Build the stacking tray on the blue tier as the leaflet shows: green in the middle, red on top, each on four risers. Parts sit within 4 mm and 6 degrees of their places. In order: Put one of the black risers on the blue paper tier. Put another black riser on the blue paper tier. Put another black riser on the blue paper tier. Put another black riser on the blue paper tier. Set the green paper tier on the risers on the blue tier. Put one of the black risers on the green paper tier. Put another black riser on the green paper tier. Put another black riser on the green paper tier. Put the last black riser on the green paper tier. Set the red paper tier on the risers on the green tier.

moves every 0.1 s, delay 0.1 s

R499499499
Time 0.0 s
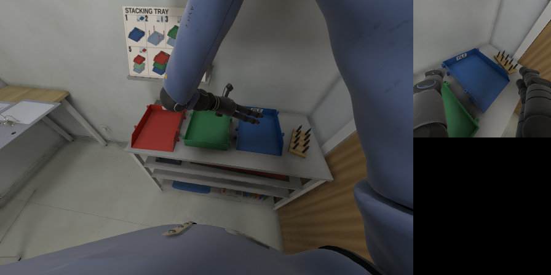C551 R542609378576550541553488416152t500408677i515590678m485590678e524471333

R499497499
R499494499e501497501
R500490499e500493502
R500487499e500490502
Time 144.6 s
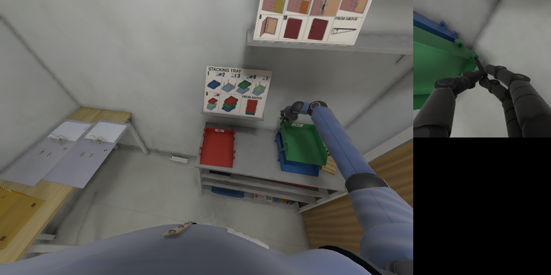C551 R656691449527581553463458583000t500489676i515513679m485504675e649635291

R499501499
R499502499
R498502499
R498501499
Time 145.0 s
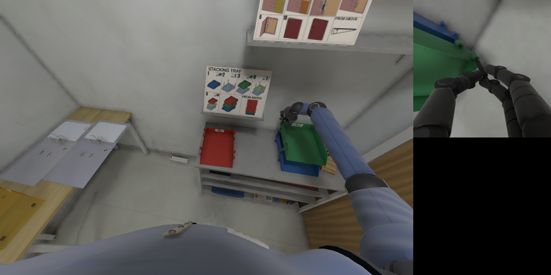C551 R656693449527581553463458583000t500489676i515513679m485504675e649636291

hold
hold
Rt500508497i500486494
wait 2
R499500499
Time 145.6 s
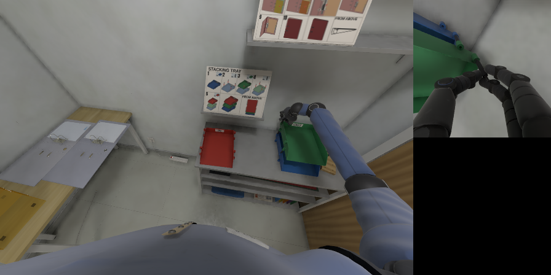C551 R656693449527581553463458583000t500489676i515513679m485504675e649636291

R499502499
R499503499
R499502499
hold
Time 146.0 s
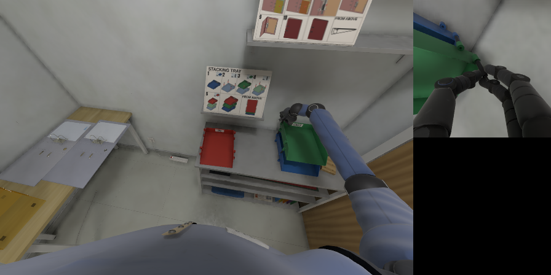C551 R656695449527581553463458583000t500489676i515513679m485504675e648636291

hold
hold
Rt500504498i500493497m500499500
Rt500499500i500499500m500499500
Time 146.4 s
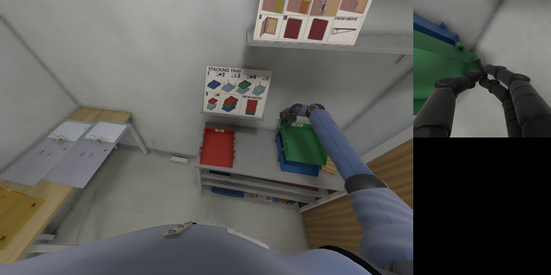C551 R656695449527581553463458583000t500489676i515513679m485504675e648636290

Rt500498500i500501500m500502500
Rt500497500i500503500m500503500
Rt500496500i500504500m500505500
Rt500492500i500507499m500511501
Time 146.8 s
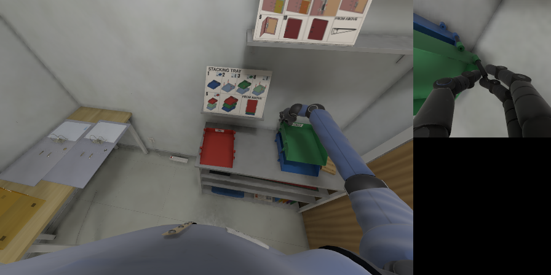C551 R656695449527581553463458583002t500486676i515516679m485505675e648636290

Rt500491500i500507499m500514502
Ri500505499m500513502
Ri500502500m500508502
Rm500504501
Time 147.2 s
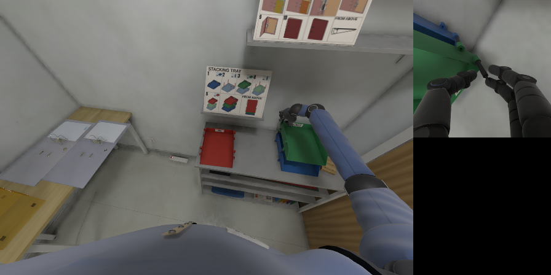C551 R656695449527581553463458583021t500477676i515523678m485519677e648636290

Rm500502501
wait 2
R498489498m500501500e502495503
R499480495
R506474489
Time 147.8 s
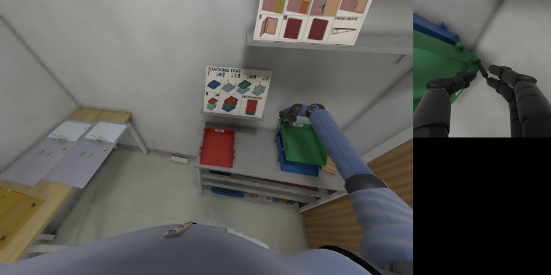C551 R655694449527581553463458583023t500476676i515523678m485522678e649636290

R515474483499499499500
R526483476
R534496471499499500500
R540501468499499499500
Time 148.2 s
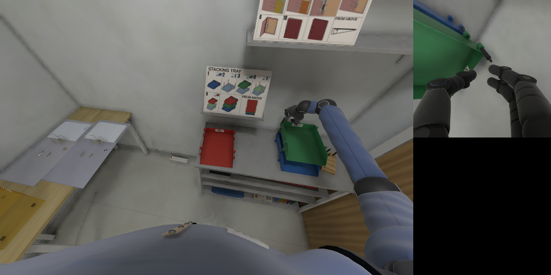C551 R662685442527580553462458583024t500476676i515523678m485522678e654633285

R540501468499499499500
R539501469499499499500
R537501469499498499500
R537501469
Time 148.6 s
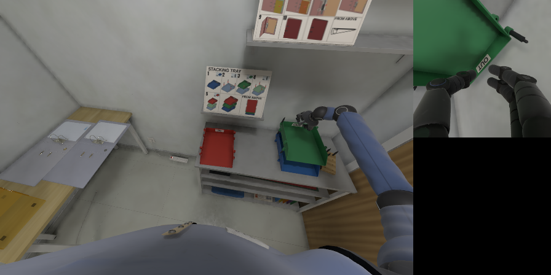C551 R680686429528581552460460583024t500476676i515523678m485522678e663630272

R539501469499499499500
R539502469499499499500
R539502468499499499500
R538502468499499499500
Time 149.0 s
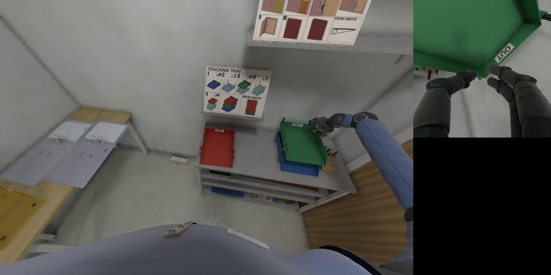C551 R697688416527581552458462582024t500476676i515523678m485522678e672625259

R538502469499499499500
R538507469499499499500
R536513470499499499500e510488481
R533522473499499499500
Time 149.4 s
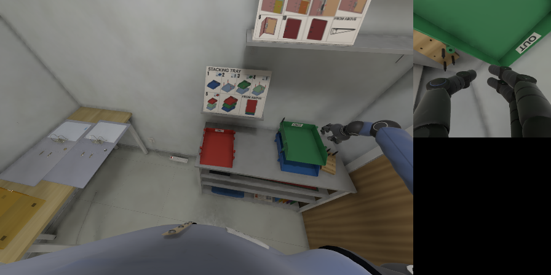C551 R714690402528581551456464582024t500476676i515523678m485522678e677619248

R528529477
R524536480500499499500
R519539483
R514536486
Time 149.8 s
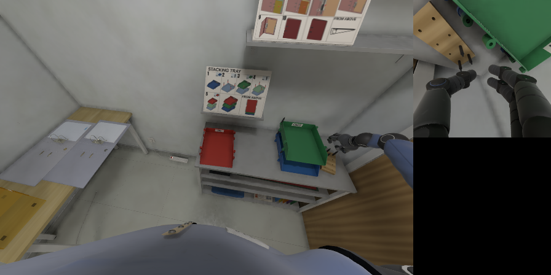C551 R728704392528582550454465582024t500476676i515523678m485522678e679618241

R511530489500500499500
R508521492
R504514494
R501506496
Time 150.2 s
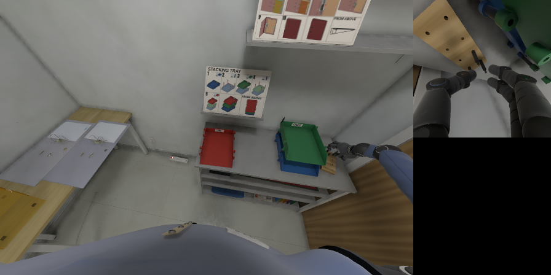C551 R734718388528582551454465582024t500476676i515523678m485522678e677622241

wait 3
R499498499
hold
hold
R500506501
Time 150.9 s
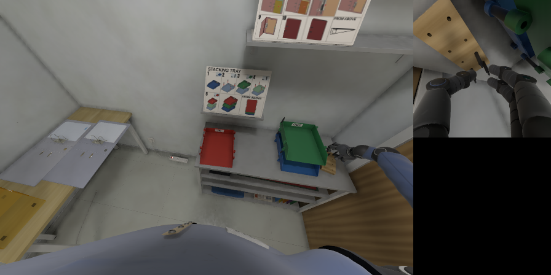C551 R735720387528582550454465582024t500476676i515523678m485522678e677622240

R501514503
R502518504
R502517504500500500500
R500514503
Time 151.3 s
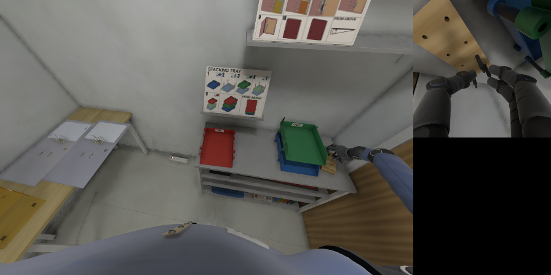C551 R736726388528582550454465582024t500476676i515523678m485522678e675625244

R500509501
R499503499
R499500499
hold
